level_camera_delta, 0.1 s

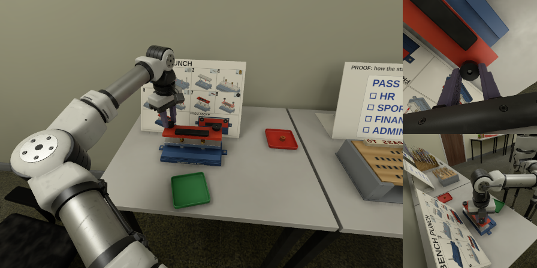R -115 403 549, 0 100 1, -62 1 -78, 29. Base. Head 5 40. Camera 516, 0 64 77, 100 0 0

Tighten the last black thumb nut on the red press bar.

R500500500500499500515 B500500500 E500500
